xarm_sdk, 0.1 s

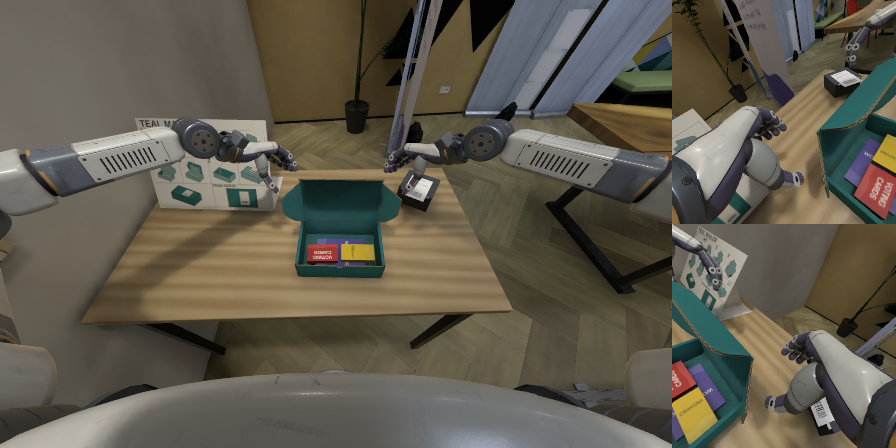R 600 -167 992, -6 38 -92, 90 43 12, 70, tips 15 4 124, 21 89 126, 3 89 125, -13 89 122, -28 92 108. L 606 144 992, -7 -39 -92, -88 46 -12, 71, tips 16 -4 124, 21 -89 125, 4 -89 125, -13 -89 122, -27 -88 109. Base. Head 0 52. Camera 125 0 1399, 62 0 -79, 0 -100 0
right.set_servo_cartesian([600.2, -167.1, 992.3, 172.9, -21.8, 118.0])
right.set_gripper_position(617)
right.move_thumb(15.1, 4.4, 124.2)
right.move_index(20.8, 89.2, 125.5)
right.move_middle(3.4, 88.8, 124.8)
right.move_ring(-12.7, 89.4, 121.8)
right.move_little(-27.7, 91.8, 108.3)
left.set_servo_cartesian([606.2, 144.4, 992.1, -172.5, -21.9, -120.1])
left.set_gripper_position(626)
left.move_thumb(15.5, -3.7, 124.4)
left.move_index(21.1, -89.3, 125.3)
left.move_middle(4.0, -89.3, 125.2)
left.move_ring(-12.6, -89.5, 122.1)
left.move_little(-26.8, -88.0, 109.5)
base.move(0.0, 0.0, 0.0)
head.move(0.0, 52.0)

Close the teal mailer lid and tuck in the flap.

right.set_servo_cartesian([601.5, -153.8, 986.6, 173.4, -19.2, 126.6])
right.set_gripper_position(615)
right.move_index(21.0, 89.4, 125.1)
right.move_middle(3.5, 88.6, 124.6)
right.move_ring(-12.6, 88.7, 121.8)
right.move_little(-27.7, 91.9, 108.6)
left.set_servo_cartesian([606.4, 130.6, 986.4, -173.2, -19.3, -128.4])
left.move_thumb(15.6, -3.8, 124.4)
left.move_index(21.0, -89.3, 125.5)
left.move_middle(4.0, -88.7, 125.3)
left.move_ring(-12.6, -89.7, 122.1)
left.move_little(-27.7, -91.1, 108.5)
